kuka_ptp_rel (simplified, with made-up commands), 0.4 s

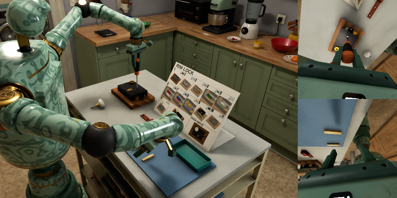R joints 91 30 -105 72 -83 99 -141, 460 -140 99, -47 34 -82, -58 -82 -1, 70. L joints -32 129 25 95 145 -84 0, 464 402 238, 0 -1 -100, -70 -71 1, 28. Torso joints 387. Base. Camera 421 -904 797, 7 85 -52, 100 -8 0

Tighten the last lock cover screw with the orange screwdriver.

R: PTP_REL {A1 0.04, A2 0.03, A3 0.02, A4 0.12, A5 -0.01, A6 -0.03, A7 0.11}
L: PTP_REL {A1 1.15, A2 1.14, A3 -2.23, A4 0.51, A5 0.95, A6 2.07, A7 47.87}
L: GRIP(0.0)
